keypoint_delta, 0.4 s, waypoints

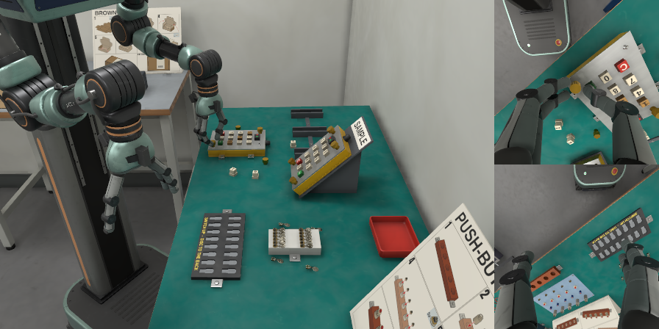R -219 477 628, 0 100 0, 61 0 80, 126, tips 0 -75 146, 12 74 147, -12 74 147. L -132 621 1136, 0 100 0, 71 0 71, 19, tips 0 18 145, 12 -17 147, -12 -18 147. Base. Camera 679, -2 54 84, 100 4 0

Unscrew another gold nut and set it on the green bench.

R500500501501500499501500499 L501502497516501470485501535t500500500i500500500m500499500 B501500500
